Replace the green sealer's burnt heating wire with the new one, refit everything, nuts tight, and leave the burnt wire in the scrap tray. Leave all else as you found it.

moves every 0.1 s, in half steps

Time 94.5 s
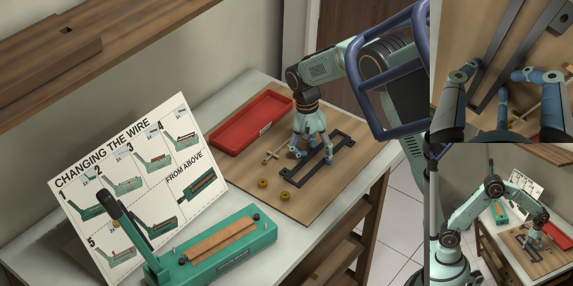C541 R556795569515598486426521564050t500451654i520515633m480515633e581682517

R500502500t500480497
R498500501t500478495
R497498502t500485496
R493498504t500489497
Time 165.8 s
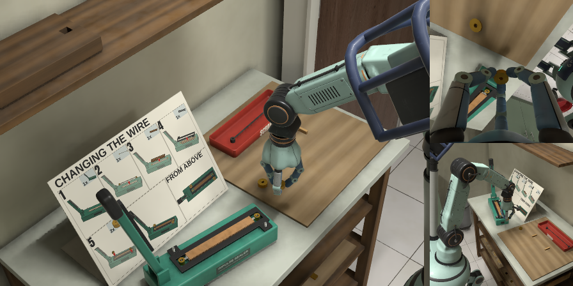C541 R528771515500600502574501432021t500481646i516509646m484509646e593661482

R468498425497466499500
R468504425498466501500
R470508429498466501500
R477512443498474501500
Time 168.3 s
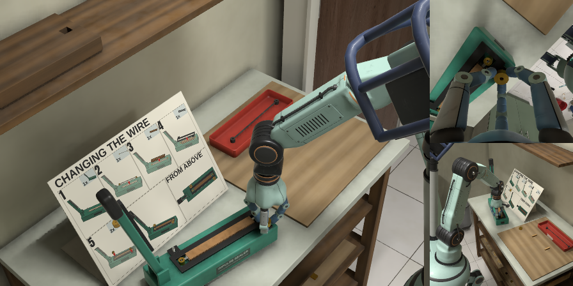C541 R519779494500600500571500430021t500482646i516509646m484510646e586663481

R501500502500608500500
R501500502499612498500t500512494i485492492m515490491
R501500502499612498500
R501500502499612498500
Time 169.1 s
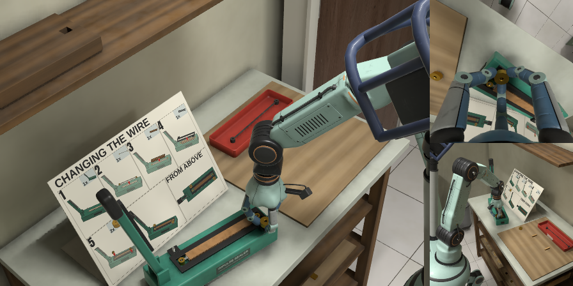C541 R519779494500600500424500435021t500482646i516509646m484510646e586664481

R501498502499610498500
R498498501499610498500
R499498503500610500500
R501498502498608501500
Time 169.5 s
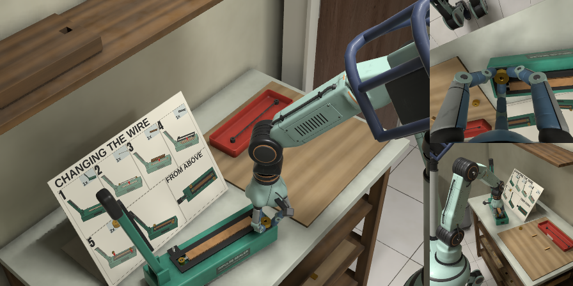C541 R519779494501600499400501501021t500482646i517509646m485510646e586664481

R500498500498610501500
R501498502500612500500
R501498502500610500500
R500498500500608500500
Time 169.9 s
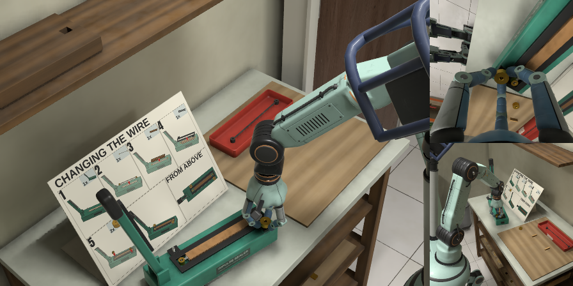C541 R519779494500600500433500575021t500482646i517509646m485509646e587663481

R499498503497610499500
R499498503497612499500i483492491m514490492
R500498500500610500500
R500498500500610500500
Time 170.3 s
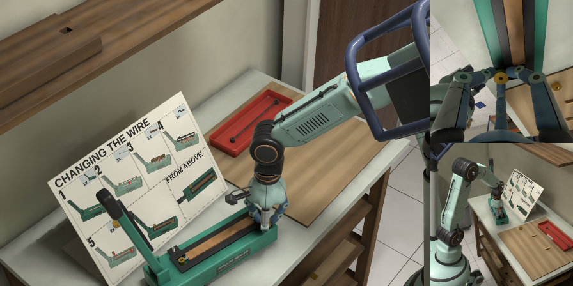C541 R519779494499600499511501599021t500481646i516509646m484509646e587663481

R501498502500610500500
R501498502500610500500i485492492
R500498500500610500500
R500498500500606500500
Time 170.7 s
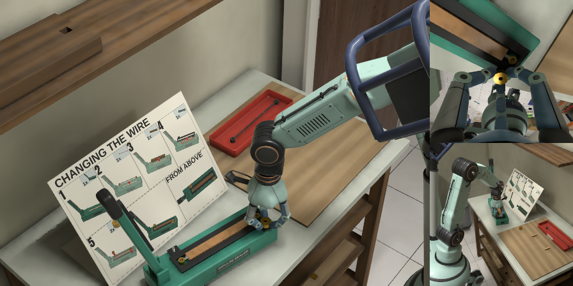C541 R519779494499600501586500552021t500481646i515509646m484508646e587663480

R500498500500592500500
R500498500500568500500
R500498500500538500500
Rm516492492
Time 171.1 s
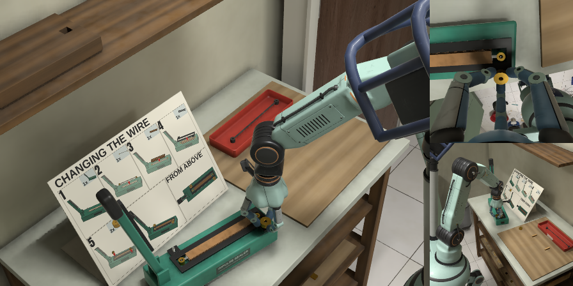C541 R519779494500600501600500502021t500481646i515509646m483508646e587663480

hold
hold
R499496503t500507497i493496496m508496496
R501496502500496500500t500499500i500499500m500499500
R500496500500472500500t500498500i502501500m499501500
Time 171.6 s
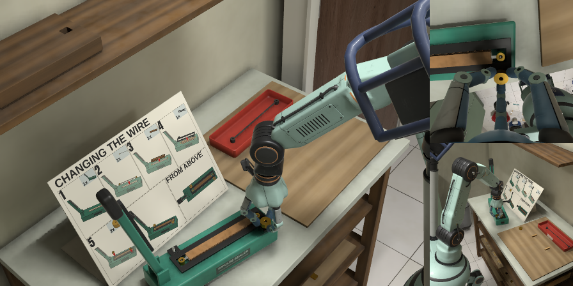C541 R519779494500600501600500503023t500480646i516510646m482509647e587663480

R500496500500442500500t500496500i504502500m497502500
R500498500500416500500
R500500500500398500500t500499500i502501500
R500500500500392500500t500499500i502501500m499501500
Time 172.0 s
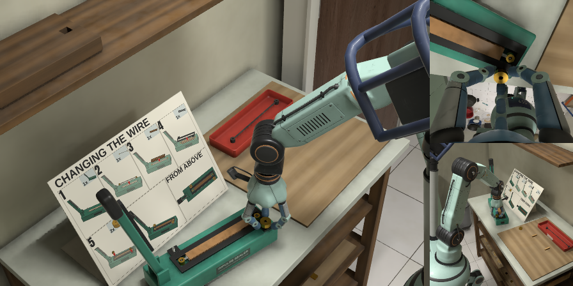C541 R519778494499600500582500558030t500477646i519512646m480511647e587663480

R500500500500390500500m499501500
R501500502500390500500
R501502502501390502500
R500500500501390502500t500499500i501500500
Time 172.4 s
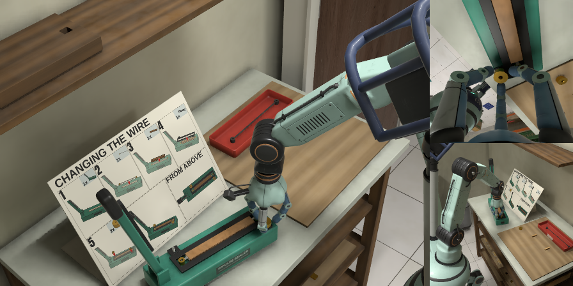C541 R519778494499600500523501597032t500476646i520512646m479512647e587663481

R500500500502390499500
R500500500502390499500
R500500500500390500500
R500500500500390500500
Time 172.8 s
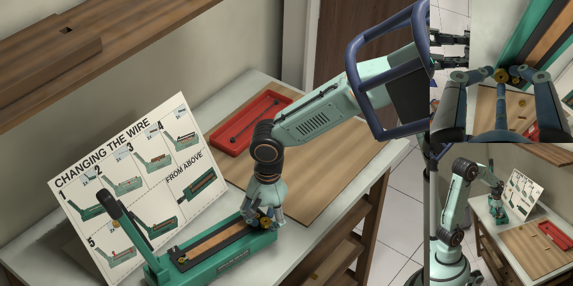C541 R519778494500600499435500576033t500475646i521512646m479512647e587663481

R500500500500390500500
R500500500500390500500
R498500501501390502500
R498500501501390502500
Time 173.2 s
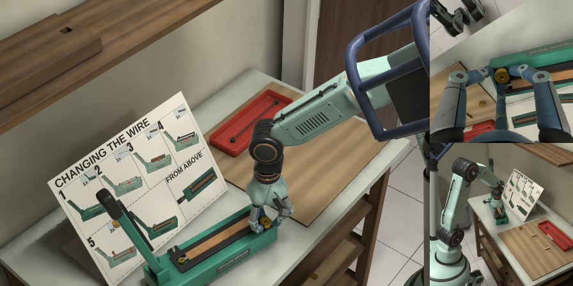C541 R519778494500600499400500503033t500475646i521512646m479512647e587663481

R500500500500392500500
R500500500502390499500
R500500500503390501500
R499500498500392500500
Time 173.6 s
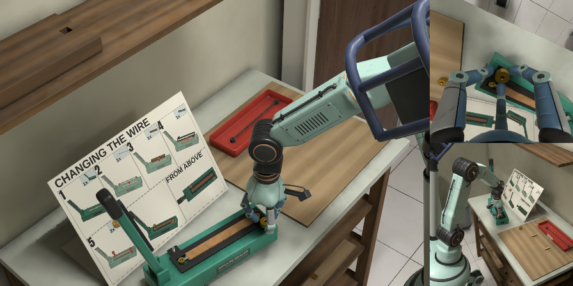C541 R519778494501600500430500429033t500475646i521512646m479512647e586663481

R499500498500392500500
R500500500501388502500
R502500499501390502500
R500500500502390499500
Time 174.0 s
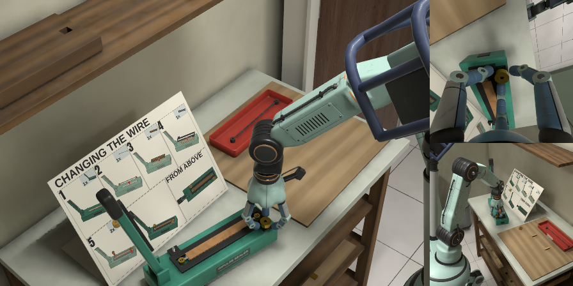C541 R519778494500600500495500400033t500475646i521512646m479512647e587663481

R500500500502392499500
R500500500500392500500
R500500500501394502500
R500500500501406502500
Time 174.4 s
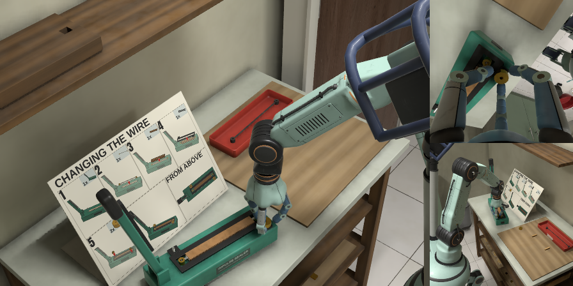C541 R519778494500600501577500436033t500475646i521512646m479512647e587663480

R500500500500426500500
R500500500500460500500
R500500500500486500500
hold
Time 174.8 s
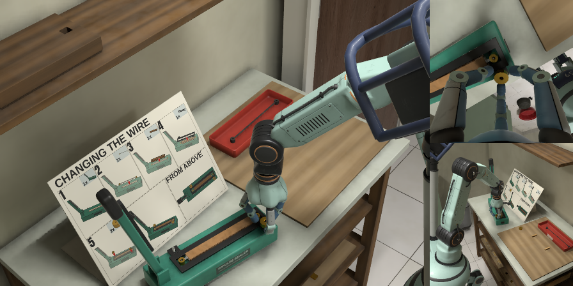C541 R519778494500600501594500466033t500475646i521512646m479512647e587663480

hold
R500502500500502500500t500504500i496498500m505498500
hold
Rt500504501m505498500
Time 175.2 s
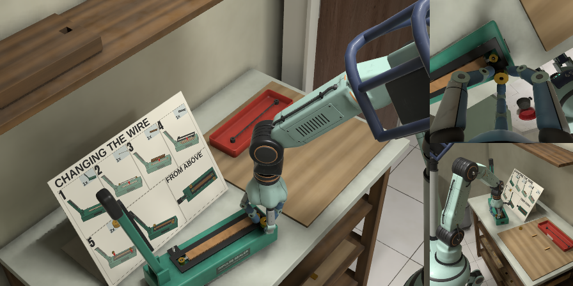C541 R519778494500600501594500466027t500478646i519511646m482511647e587663480

R502500499500506500500t500504500i496498500m501500499
R500500500500530500500t500505500i496498500m500500499
R501500502500558500500t500501499i496498500
R501502502500584500500t500505498i495497497m507495497
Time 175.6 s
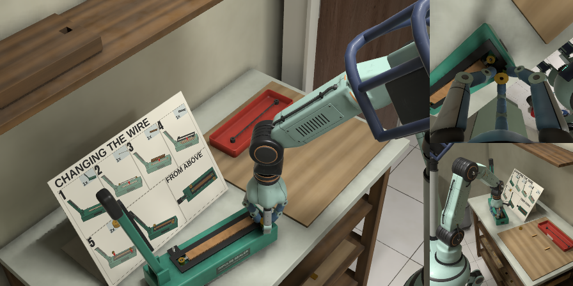C541 R519778494500600501584500446024t500481647i517509647m482511647e587663480

R500502500500602500500t500509496i490495494m513492494
R499500498499608498500t500513494i485493491m518488491
R500500500497610499500
R500500500498610501500
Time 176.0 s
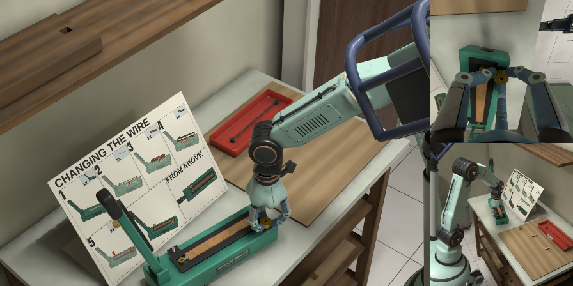C541 R519779494501600500520500402021t500482646i516508646m484510646e586664481

R500500500500608500500i484493492
R500500500499610498500
R498500501499612498500
R498500501500610500500
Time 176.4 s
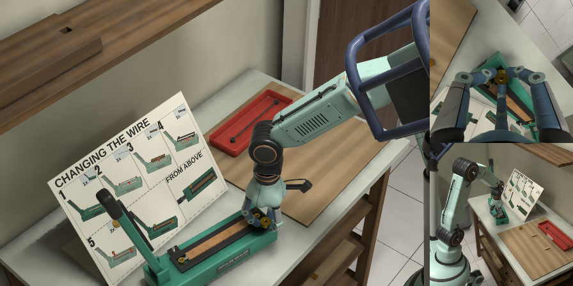C541 R519779494501600500441500419021t500482646i516509646m484510646e586664481

R498500501500610500500
R499500503500610500500
R499500503498610501500
R499500503498610501500
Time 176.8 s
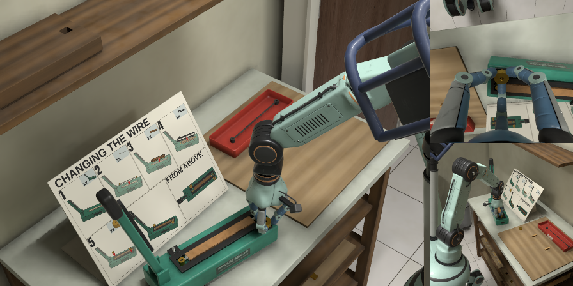C541 R519779494500600500401500489021t500482646i516508646m484510646e586663481

R499500503499610498500i483494491m514488491
R499500503499612498500
R501500502500610500500
R501500502500610500500
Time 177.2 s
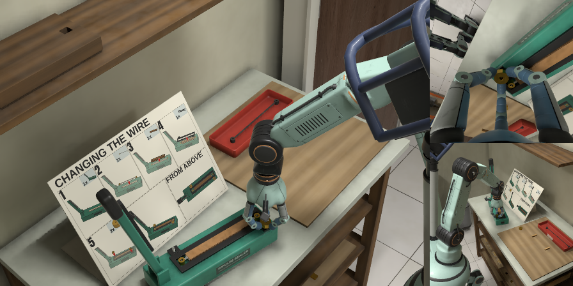C541 R519779494500600499418501557021t500482646i516508646m484510646e586663481

R501500502500610500500
R501500502500610500500i483495491m514489492
R501500502498608501500
R502500503498610501500
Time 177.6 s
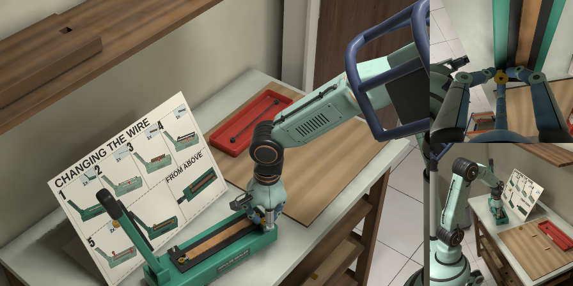C541 R519779494499600500488500599021t500482646i516508646m484509646e587663481

R504500502500610500500
R503500501499610498500
R503500501499610498500
R503500501500610500500
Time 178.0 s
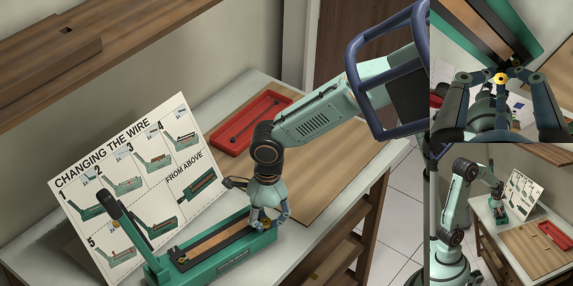C541 R519779494499600500572500569021t500481646i515509645m483509646e587663481

R502500499500608500500
R502500499500594500500
R500500500500572500500
R500498500500542500500
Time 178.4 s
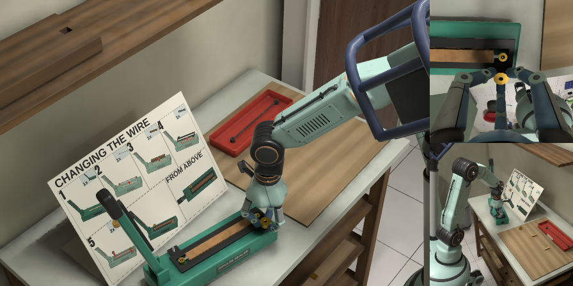C541 R519779494499600501599501513021t500481646i515509645m483509646e587663480

Rt500513494i485494492m516491491
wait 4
R502498499
hold
hold
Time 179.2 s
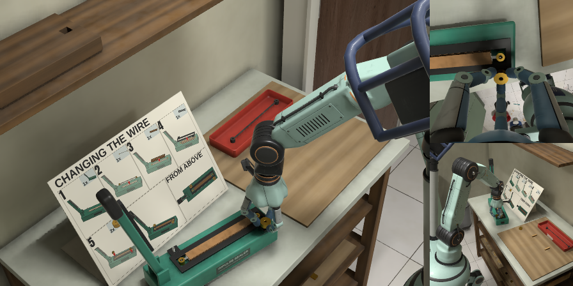C541 R519779494499600501600501501021t500482646i515509645m483509646e587663480

R502496499t500507497i492497497m509495496
R502494499500496500500t500501500i499500500m501500500
R502494499500472500500t500498500i502501500m498501500
R502496499500442500500t500496500i503502500m497502500
R500498500500416500500i503501499
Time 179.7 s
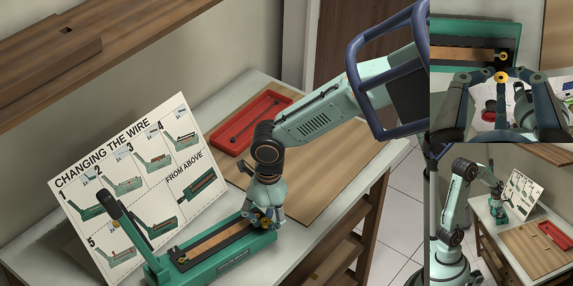C541 R519778494499600501599501516025t500479647i517510646m481510647e587663480

R500500500502398499500
R500500500503392501500m499501500
R500500500500390500500t500499500i501501501
R500500500500390500500i502501501
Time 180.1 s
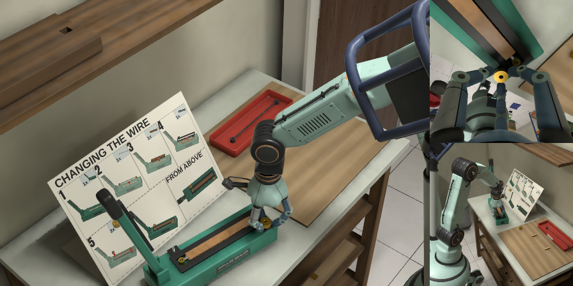C541 R519778494499600500552500585030t500477647i519511646m479511647e587663480

R500500500500390500500t500499500
R500500500500392500500
R500500500500390500500m500501500
R498500501501390502500
